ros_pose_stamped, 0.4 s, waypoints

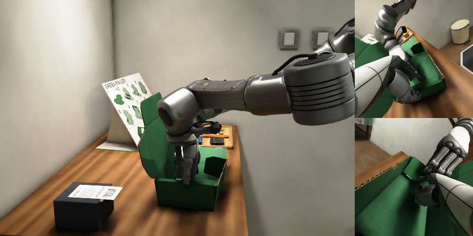R 638 48 13, 1 7 -100, 7 99 7, 0, tips 27 85 102, 31 119 131, 5 43 70, -11 40 64. L 633 151 85, 1 0 -100, -1 100 0, 38, tips 14 -23 134, 25 -78 135, 6 -78 135, -12 -78 131. Base. Camera 538 1118 463, 12 -97 -22, -99 -13 -1
right_pose: {position: {x: 0.6379, y: 0.0478, z: 0.0135}, orientation: {x: 0.036, y: 0.999, z: 0.037, w: 0.002}}
right_gripper: {position: 0.0000}
right_thumb: {thumb_x: 0.0272, thumb_y: 0.0852, thumb_z: 0.1018}
right_index: {index_x: 0.0312, index_y: 0.1193, index_z: 0.1310}
right_middle: {middle_x: 0.0054, middle_y: 0.0435, middle_z: 0.0704}
right_ring: {ring_x: -0.0107, ring_y: 0.0404, ring_z: 0.0635}
left_pose: {position: {x: 0.6327, y: 0.1513, z: 0.0849}, orientation: {x: -0.003, y: 1.000, z: 0.001, w: 0.003}}
left_gripper: {position: 0.0383}
left_thumb: {thumb_x: 0.0141, thumb_y: -0.0234, thumb_z: 0.1341}
left_index: {index_x: 0.0251, index_y: -0.0780, index_z: 0.1355}
left_middle: {middle_x: 0.0063, middle_y: -0.0778, middle_z: 0.1353}
left_ring: {ring_x: -0.0117, ring_y: -0.0782, ring_z: 0.1312}
base: {forward: 0.0000, left: 0.0000, turn_left: 0.000}

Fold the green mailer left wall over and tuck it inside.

right_pose: {position: {x: 0.6357, y: 0.0466, z: 0.0135}, orientation: {x: 0.036, y: 0.999, z: 0.037, w: 0.002}}
right_thumb: {thumb_x: 0.0273, thumb_y: 0.0850, thumb_z: 0.1019}
right_index: {index_x: 0.0313, index_y: 0.1195, index_z: 0.1308}
right_middle: {middle_x: 0.0055, middle_y: 0.0433, middle_z: 0.0691}
right_ring: {ring_x: -0.0108, ring_y: 0.0406, ring_z: 0.0632}
left_pose: {position: {x: 0.6317, y: 0.1514, z: 0.0849}, orientation: {x: -0.003, y: 1.000, z: 0.002, w: 0.003}}
left_gripper: {position: 0.0357}
left_thumb: {thumb_x: 0.0140, thumb_y: -0.0256, thumb_z: 0.1340}
left_index: {index_x: 0.0251, index_y: -0.0778, index_z: 0.1354}
left_middle: {middle_x: 0.0063, middle_y: -0.0781, middle_z: 0.1360}
